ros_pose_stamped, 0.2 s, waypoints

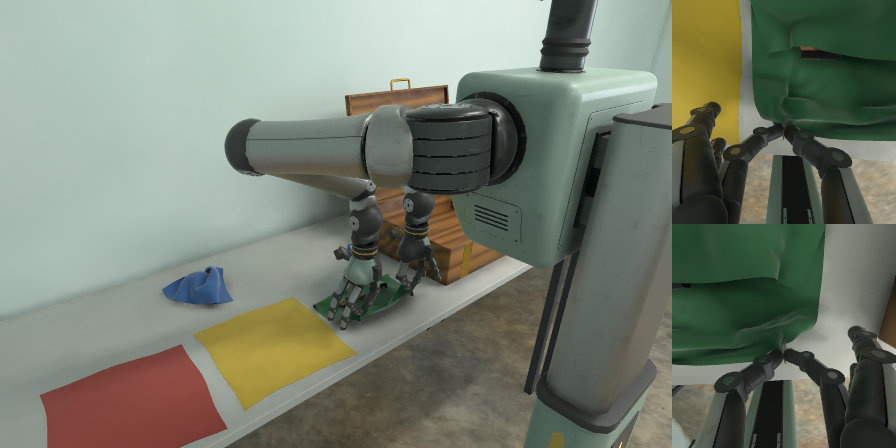R 377 -97 56, 0 1 -100, 1 -100 -1, 0, tips 0 -10 145, 23 78 145, 0 7 146, -23 86 142. L 377 79 57, -1 0 -100, -1 -100 0, 0, tips 0 9 145, 23 -77 145, 0 -8 147, -23 -78 145. Base. Camera -280 719 684, 70 -59 -41, -64 -77 2
right_pose: {position: {x: 0.3775, y: -0.0967, z: 0.0565}, orientation: {x: -1.000, y: -0.003, z: 0.002, w: 0.003}}
right_gripper: {position: 0.0000}
right_thumb: {thumb_x: 0.0000, thumb_y: -0.0098, thumb_z: 0.1446}
right_index: {index_x: 0.0230, index_y: 0.0781, index_z: 0.1451}
right_middle: {middle_x: 0.0000, middle_y: 0.0067, middle_z: 0.1462}
right_ring: {ring_x: -0.0230, ring_y: 0.0859, ring_z: 0.1419}
left_pose: {position: {x: 0.3772, y: 0.0786, z: 0.0570}, orientation: {x: 1.000, y: -0.005, z: -0.004, w: 0.001}}
left_gripper: {position: 0.0000}
left_thumb: {thumb_x: 0.0000, thumb_y: 0.0089, thumb_z: 0.1450}
left_index: {index_x: 0.0230, index_y: -0.0774, index_z: 0.1450}
left_middle: {middle_x: 0.0000, middle_y: -0.0077, middle_z: 0.1470}
left_ring: {ring_x: -0.0230, ring_y: -0.0777, ring_z: 0.1449}
base: {forward: 0.0000, left: 0.0000, turn_left: 0.000}

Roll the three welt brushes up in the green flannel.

right_pose: {position: {x: 0.3974, y: -0.0967, z: 0.0761}, orientation: {x: -1.000, y: 0.002, z: -0.001, w: -0.009}}
right_thumb: {thumb_x: 0.0000, thumb_y: 0.0146, thumb_z: 0.1308}
right_index: {index_x: 0.0230, index_y: 0.0772, index_z: 0.1447}
right_middle: {middle_x: 0.0000, middle_y: -0.0279, middle_z: 0.1230}
right_ring: {ring_x: -0.0230, ring_y: 0.0858, ring_z: 0.1419}
left_pose: {position: {x: 0.3976, y: 0.0788, z: 0.0766}, orientation: {x: 1.000, y: -0.001, z: -0.003, w: -0.011}}
left_thumb: {thumb_x: 0.0000, thumb_y: -0.0158, thumb_z: 0.1302}
left_index: {index_x: 0.0230, index_y: -0.0780, index_z: 0.1452}
left_middle: {middle_x: 0.0000, middle_y: 0.0300, middle_z: 0.1213}
left_ring: {ring_x: -0.0230, ring_y: -0.0778, ring_z: 0.1448}
base: {forward: 0.0000, left: 0.0002, turn_left: 0.000}
